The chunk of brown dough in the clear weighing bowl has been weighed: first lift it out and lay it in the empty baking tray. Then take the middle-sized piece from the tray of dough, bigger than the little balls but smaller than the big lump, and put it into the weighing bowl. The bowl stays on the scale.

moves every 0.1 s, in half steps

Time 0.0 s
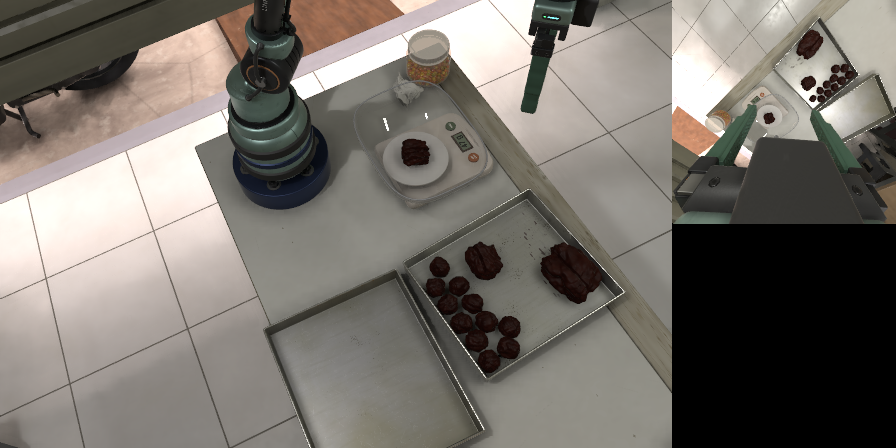C560 R547649380501600500466500406080

R500500500500500500486
R492510507500498500500
R479526515501494502500
R465546527501488502500
R450564538501484502500
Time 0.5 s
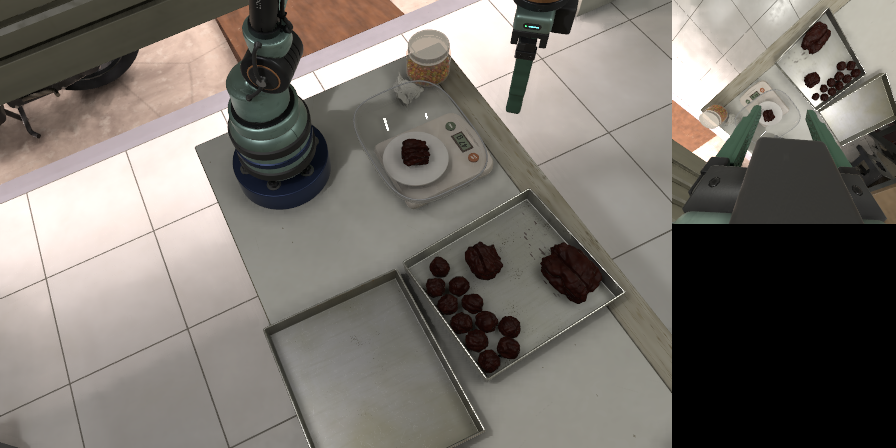C560 R542656385500600500471500404066

R442574543501482502500
R438578545502482503500
R439578547500480504500
R439580547500480504500
R442582543500482504500
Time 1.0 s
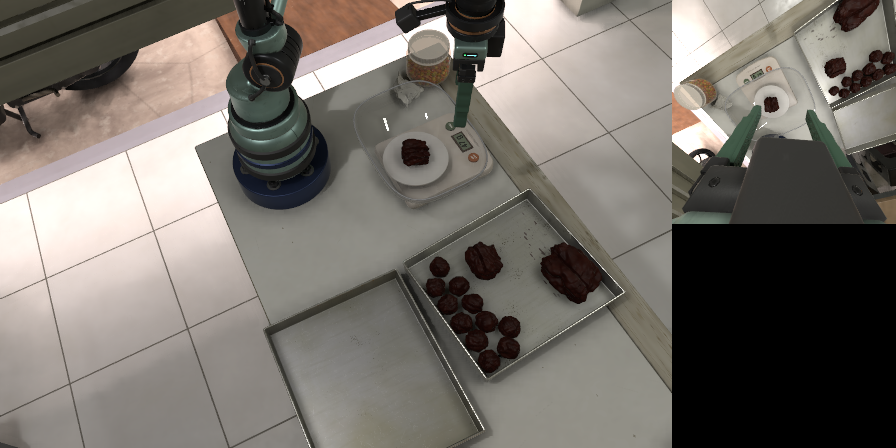C560 R526677397497600501489500401066

R444586539500484504500
R449588536500486504500
R455588533499486503500
R465574523501490502500
R478554513501494502500
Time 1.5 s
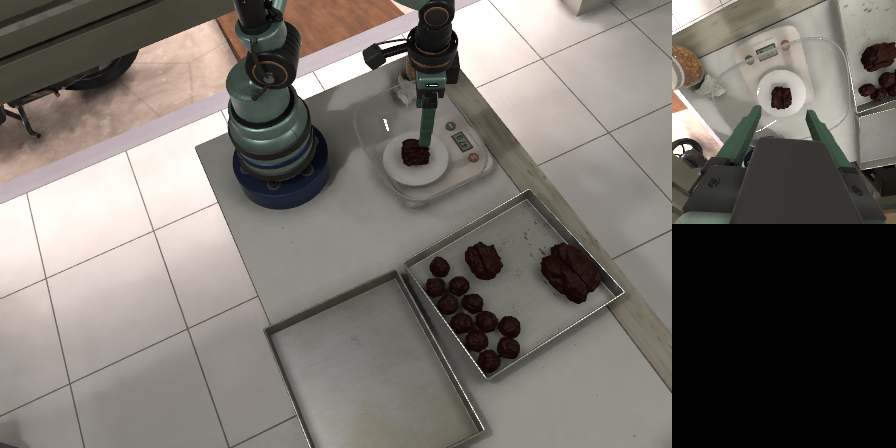C560 R514699405495600500500500400066

R490532506500496500500
R497514502500498500500
R498504501
R500500500
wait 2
R498516501
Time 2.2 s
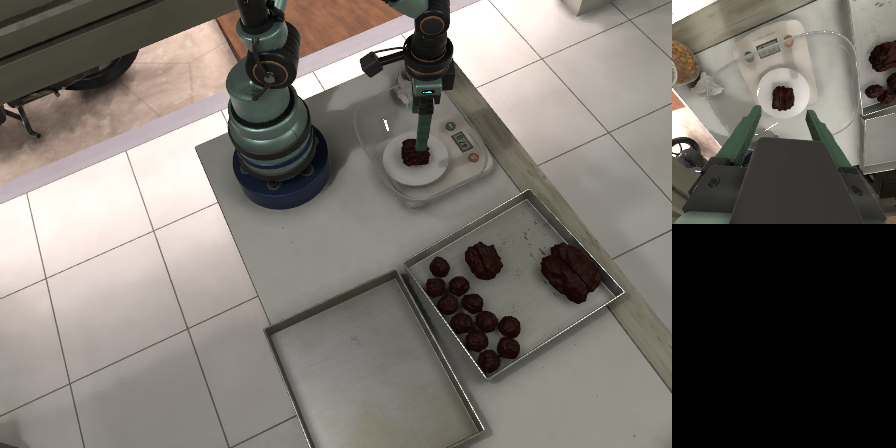C560 R513702406494600500502500400066

R497534502
R495550503
R494560501501500502500
R496554500
R497542499500500500500
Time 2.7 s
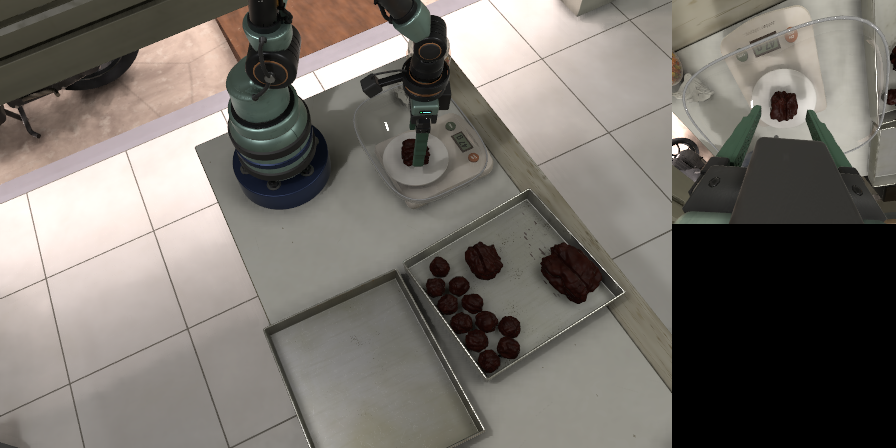C560 R512715406493600500501501400066

R498532501
R498524501
R498512501
hold
R500500500
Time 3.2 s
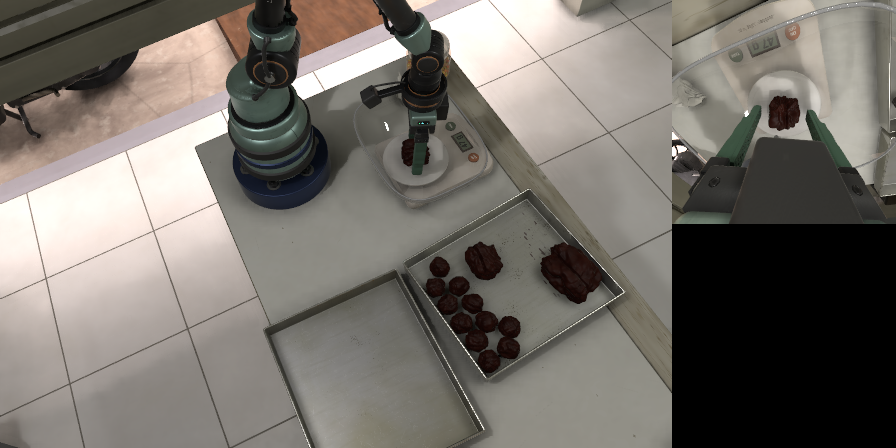C560 R512720407494600500501501400066

R500500500500500500476
hold
hold
hold
hold
hold
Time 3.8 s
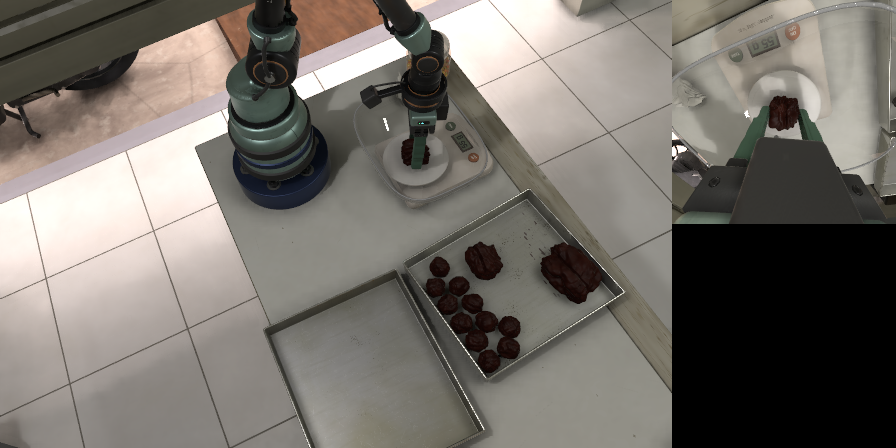C560 R512720407494600500501501400042

R500500500500500500497
R500500500500500500496
R502490499
R502474499
R503450498500500500497
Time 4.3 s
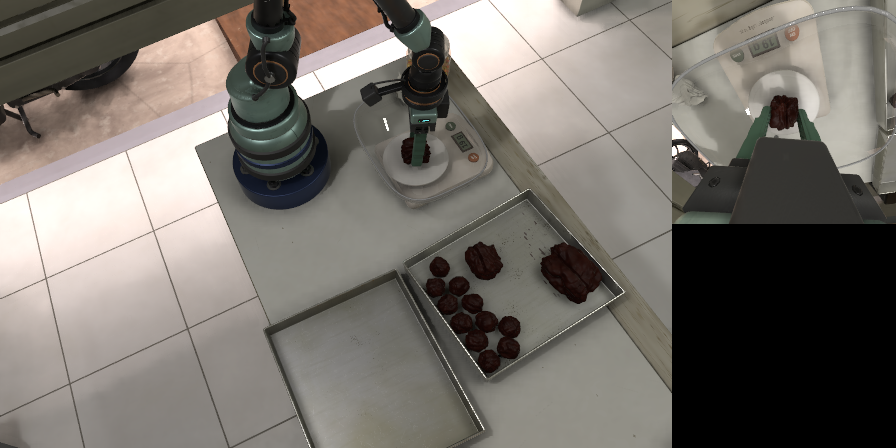C560 R512718407494600500501501400039

R504426495500500500496
R503418489
R503426485
R501448486
R499476494
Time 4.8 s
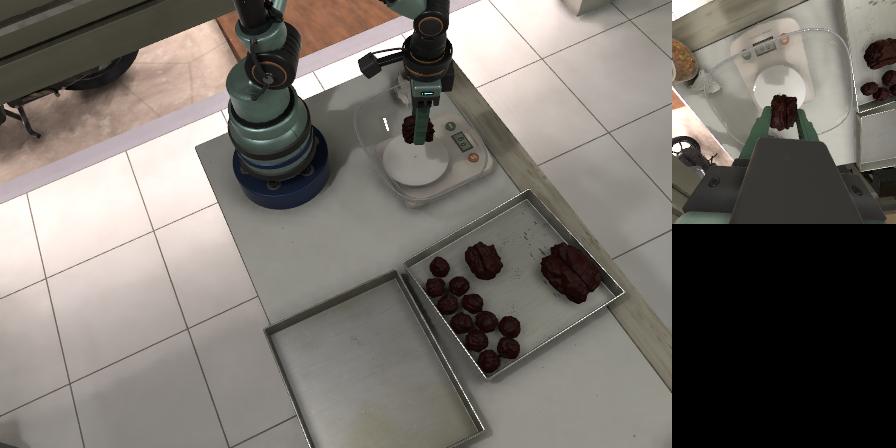C560 R513700404494600501501501400035

hold
hold
R500500500
R498498485500504500497
R491498461500510500496
R483498436502516499509
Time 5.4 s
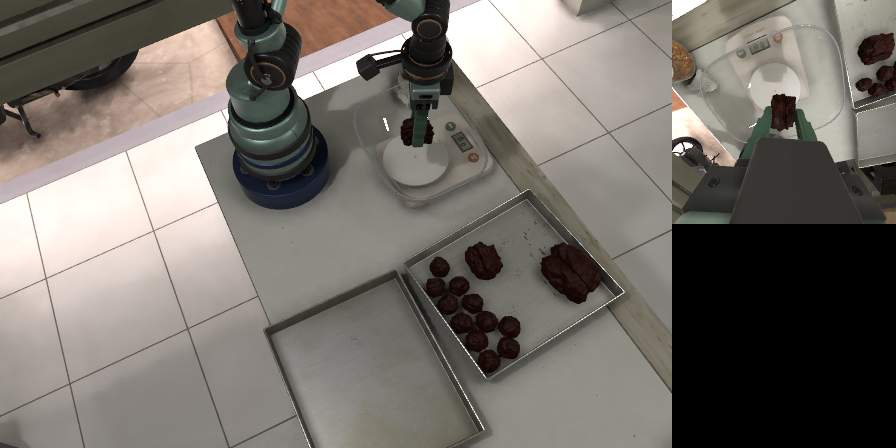C560 R512699399494600501498501400032

R478498415501522497497
R477498405501526497500
R477498400501526497500
R477500400499526498500
R477502400498526497500
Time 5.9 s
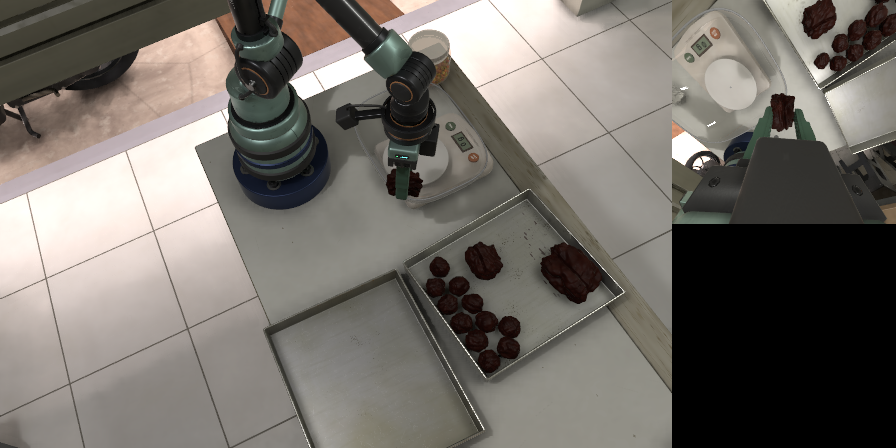C560 R505698374496600503476502403029

R477506400498526497500
R478512399499526498500
R478516399499526498500
R477520397496526498500
R477520397496526498500
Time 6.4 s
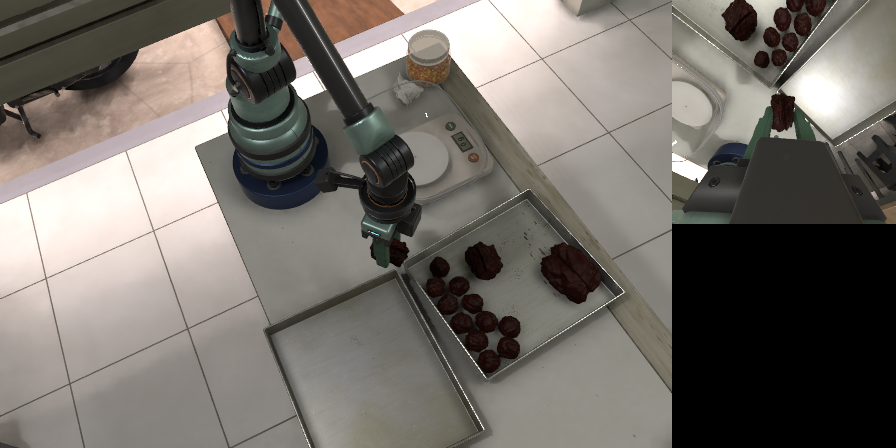C560 R498702347498600503454501411029

R477522397496526498500
R477524397496526498500
R476526396496526498500
R479538404497524499500
R482558418497520499500
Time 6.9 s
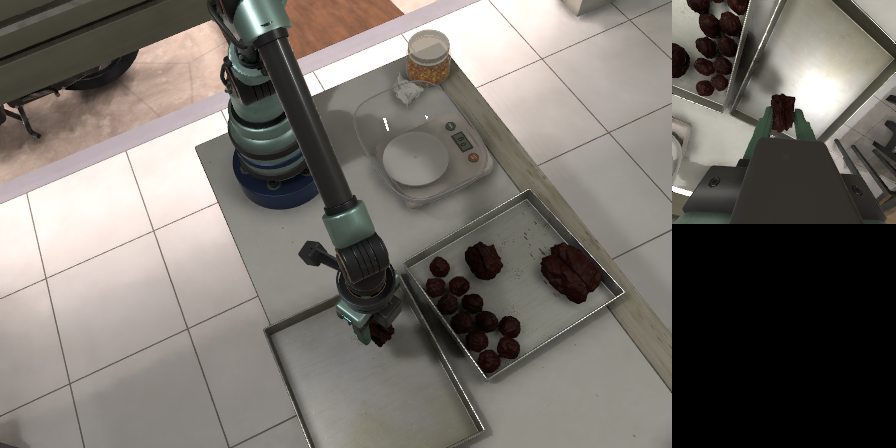C560 R491709320499600501435501424029

R485574439497514499500
R493578465497508499500
R498568485497504499500
R501550495
R502532499
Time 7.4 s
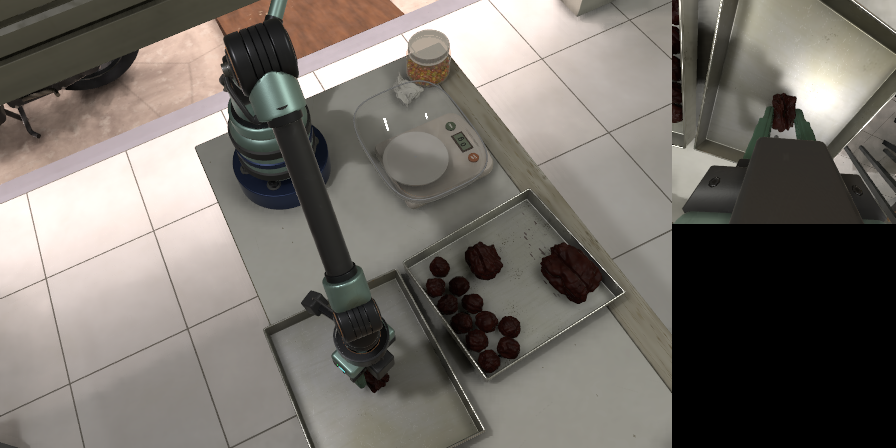C560 R489727311500600501429500429029

R500518500497500499497
R500508500500500500529
hold
hold
hold
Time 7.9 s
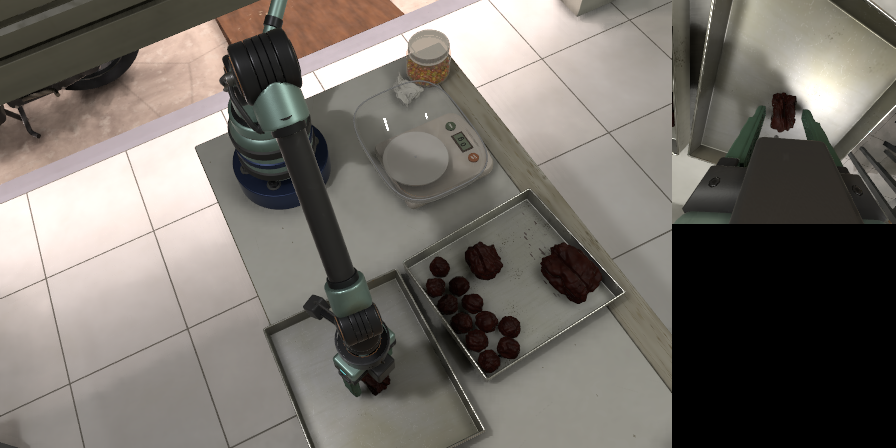C560 R489729311500600500429500429058

hold
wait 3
R500476500
R501450502
R508424509500502500500
R520414518500506500512
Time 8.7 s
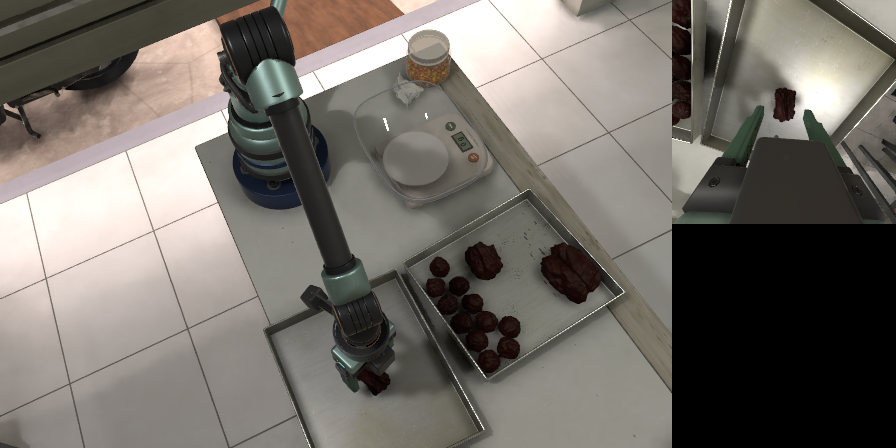C560 R490719312500600500429500430058

R542432540500516500500
R564460562500524500500
R576484574500526500500
R579494576501528502500
R580498578501528502500
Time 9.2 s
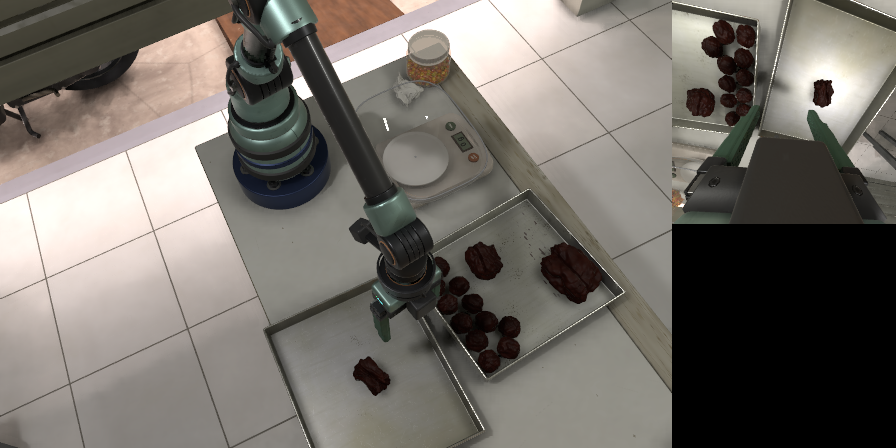C560 R506709328500600500416500445070

R580498578500528500500
R582498577500528500500
R582500577500528500500
R578506575500528500500
R573510569500526500500
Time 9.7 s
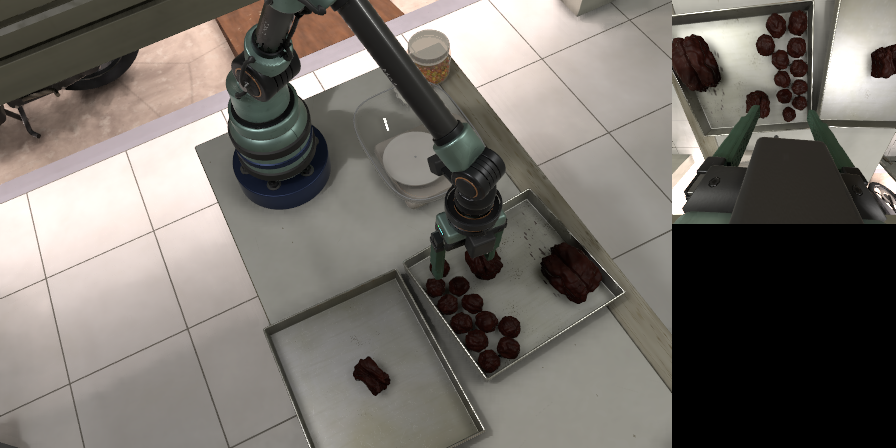C560 R528709348500600500405500468070

R557512555500520500500
R540514537500514500500
R522510517500508500500
R508504507
hold
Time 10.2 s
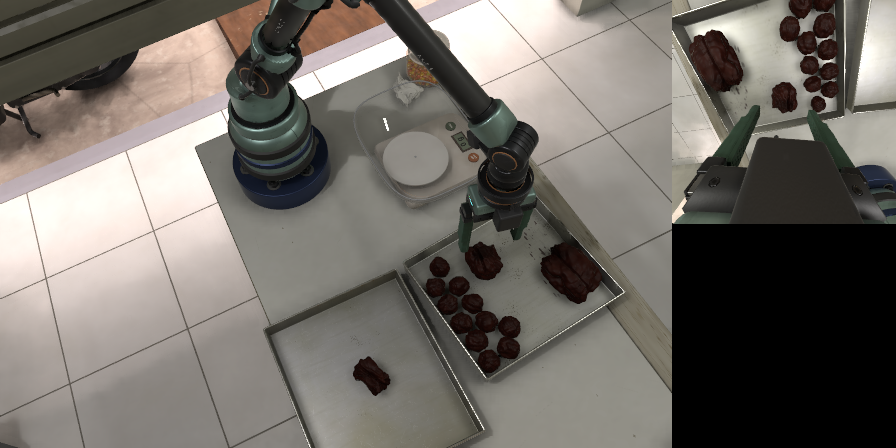C560 R537711357500600500402500479070

hold
hold
R500518500500500500497
R498536501
R497554499
R497562499
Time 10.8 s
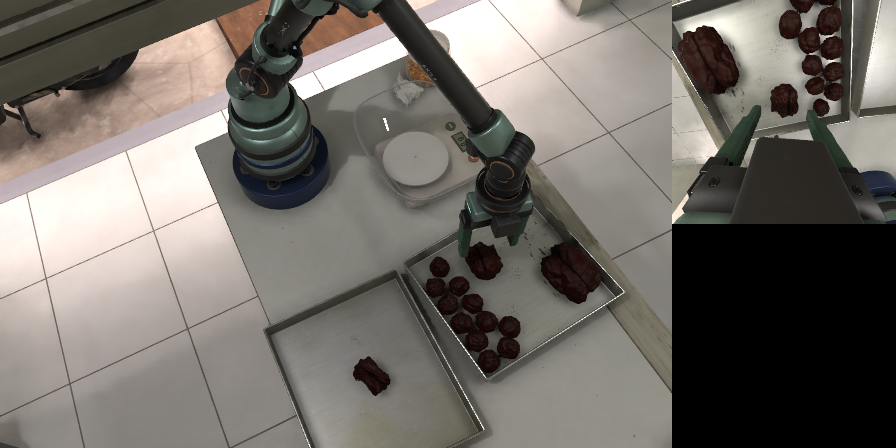C560 R537718357500600500402500479067

R498558501
R500546500
R502532499
R500524500
R500514500
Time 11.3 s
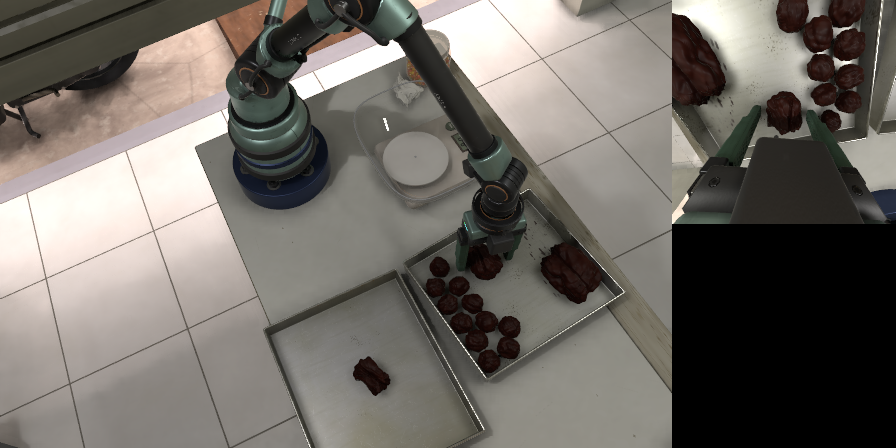C560 R537729357500600500402500479067

hold
hold
R500500500500500500481
hold
hold
hold
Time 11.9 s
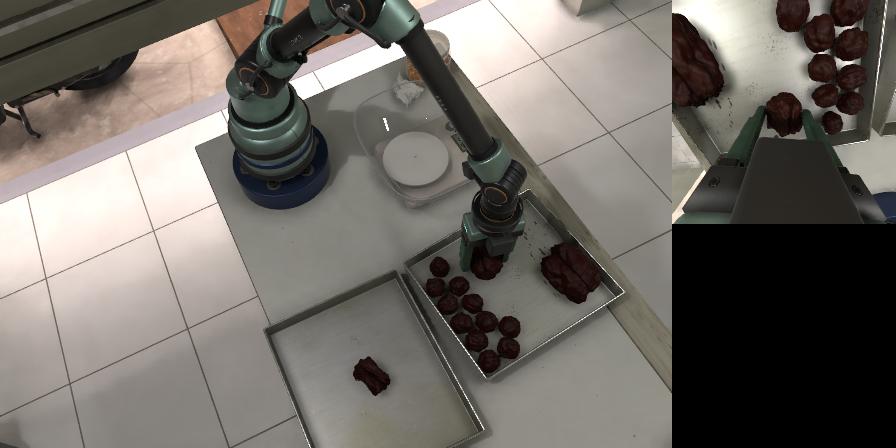C560 R537730357500600500402500479048

R498500501500500500497
hold
R500500500
hold
hold
R500500500500500500497
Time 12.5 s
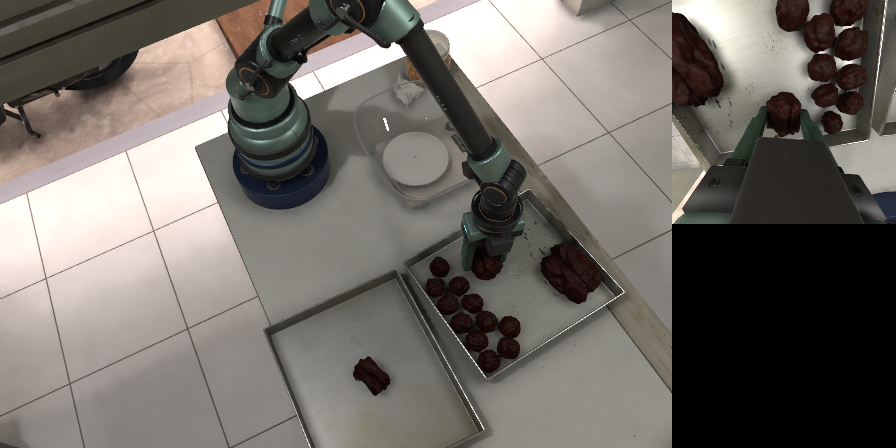C560 R537730357500600500402500479046

R500500500500500500496
R500496500
R500484500
R500466500
R500440500
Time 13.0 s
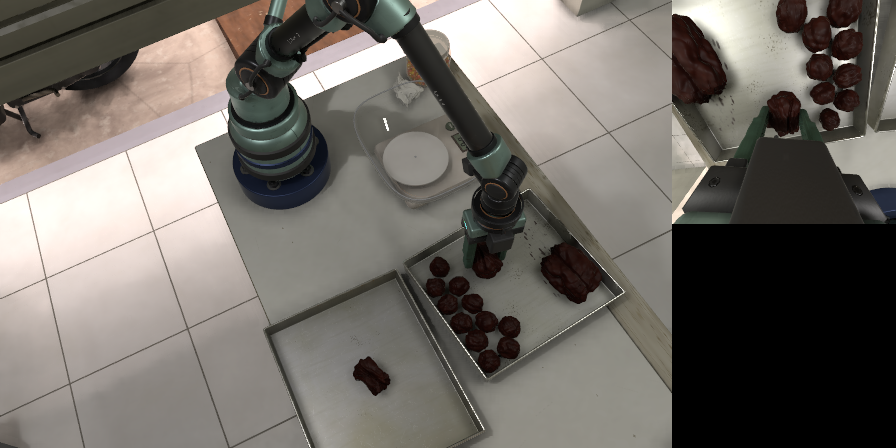C560 R537726357500600500402500479042

R500418500
R499406505
R496404509
R494416513500500500497
R495436512500500500496
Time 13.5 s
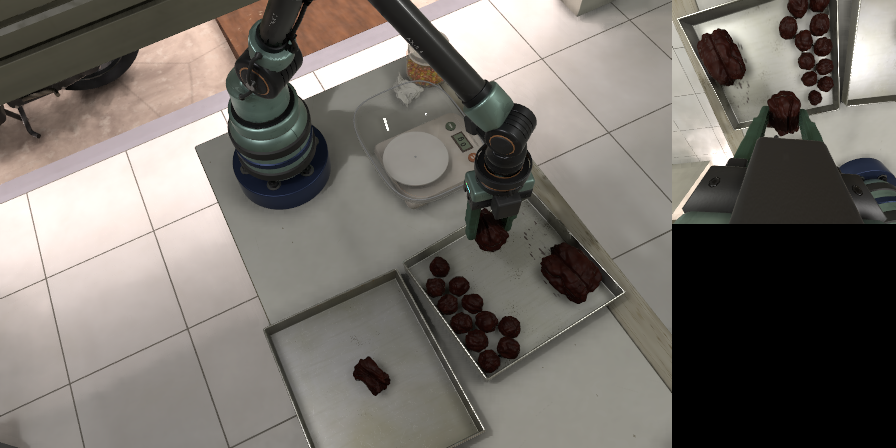C560 R536703359500600500402500479042

R498466508500500500509
R499488503500500500497
hold
hold
hold
hold
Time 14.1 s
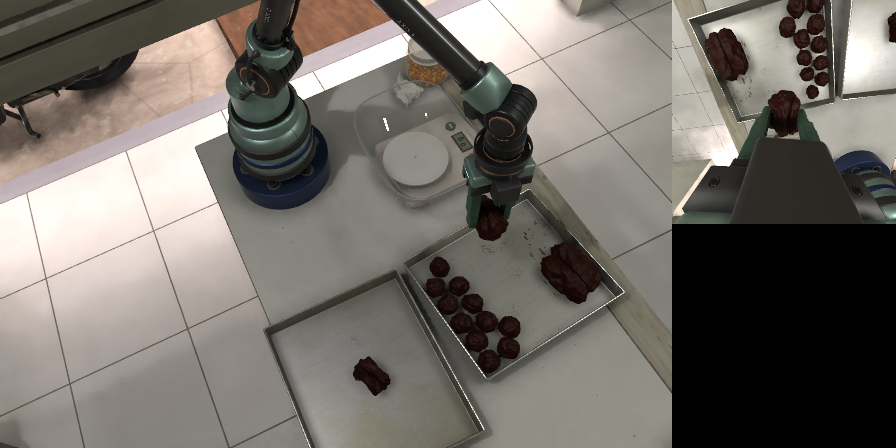C560 R535699360500600500402500479037

R489500525501492502500
R476498554501482502500
R463496579501474502500
R457496592501468502500
R455498598502466503500
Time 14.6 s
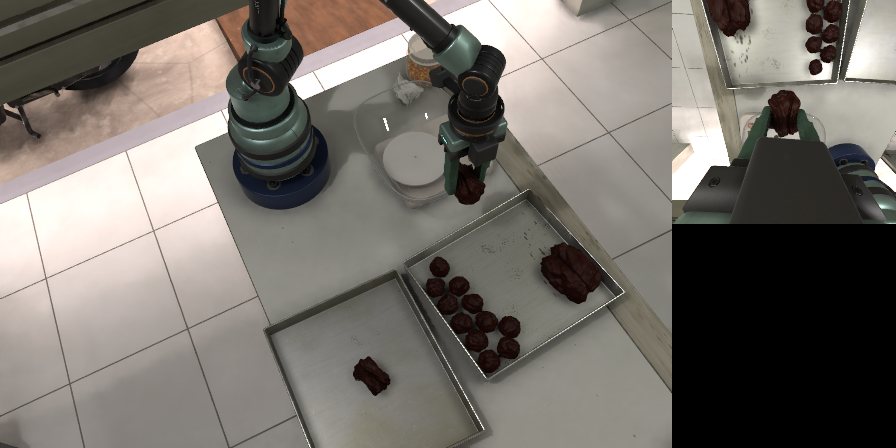C560 R527698378499600500409499460037

R453498599502466503500
R452500600502466503500
R454508596502468503500
R458534582500472504500
R466562564499478503500
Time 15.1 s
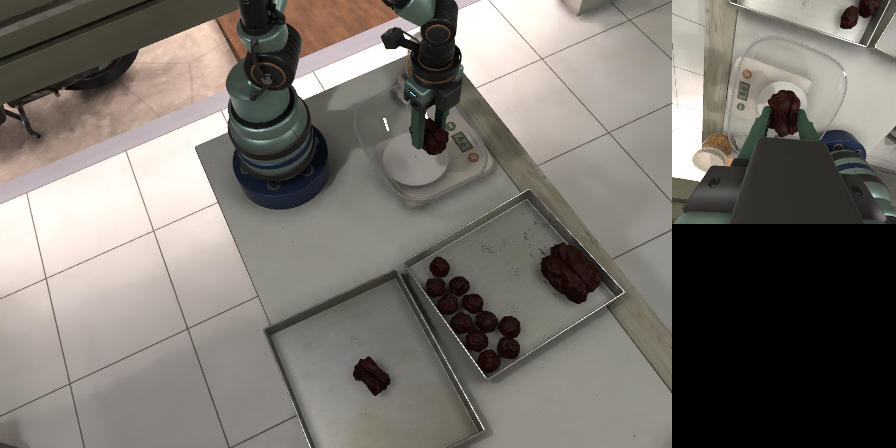C560 R517701401497600500422498437037

R477578536501486502500
R487578514
R494562501
R497542499
R499524498500500500497
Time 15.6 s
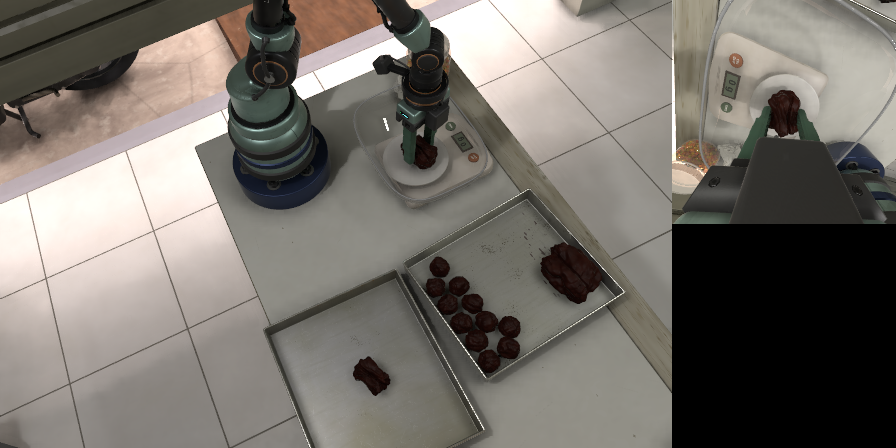C560 R513719406496600500426497432037

R502512499500500500529
hold
hold
hold
hold
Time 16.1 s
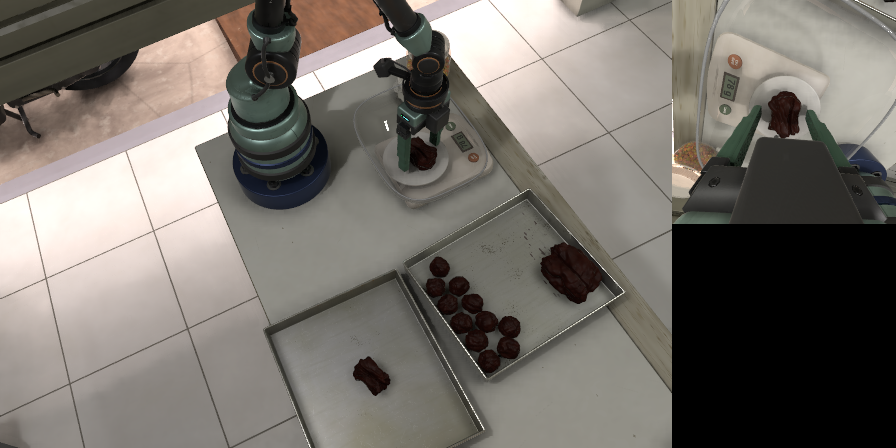C560 R514720406496600500426497432066

hold
R500478500
R500452500
R503424501
R504404500500500500514
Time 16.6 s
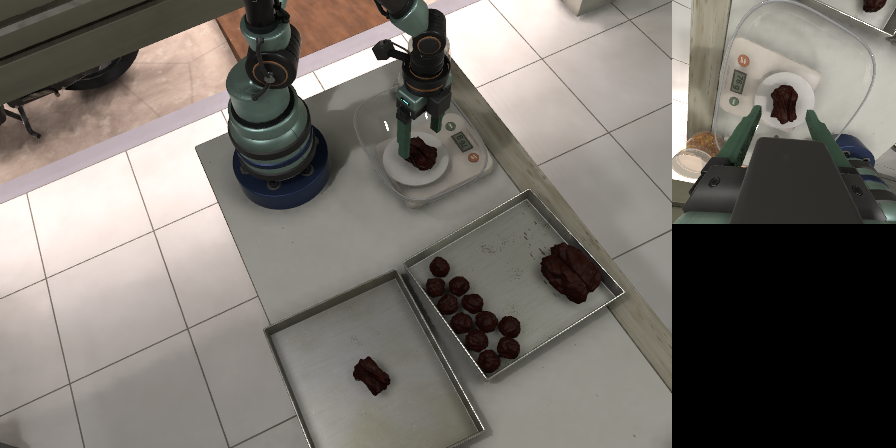C560 R514708406496600500426497432066

R506394499
R504398500
R504416500
R503438501
R500468500
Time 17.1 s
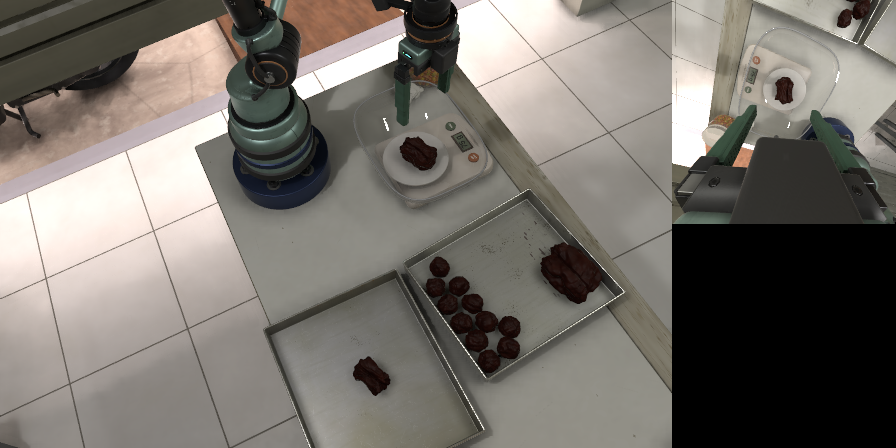C560 R515686406497600500426498432080

R500490500
hold
hold
hold
hold
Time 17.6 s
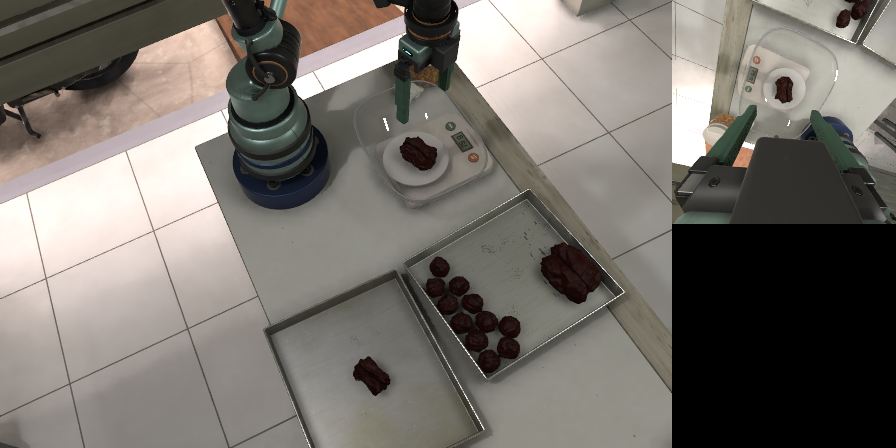C560 R515686406496600500426497432080

hold
hold
hold
hold
hold
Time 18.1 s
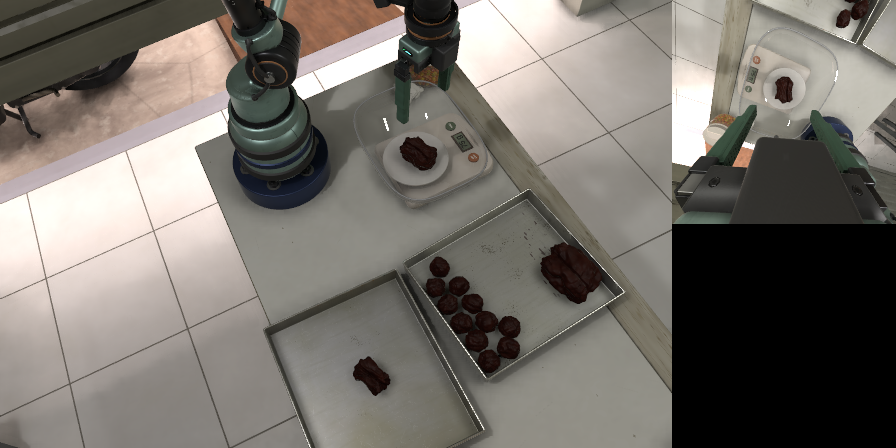C560 R515686406496600500426497432080

done
